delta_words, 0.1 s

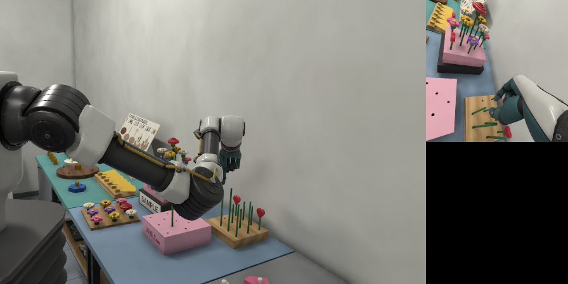R 55 387 1153, -1 100 0, 3 0 100, 8, tips 15 31 124, 15 63 126, 7 44 74, -10 41 66, -22 40 59. Base. Camera 587, 1 22 98, 100 -5 0

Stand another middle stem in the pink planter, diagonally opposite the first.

R right 4 down 2 away 2 tipaway 0 close 1t500500500i500500500m500500500r500500500l500500499
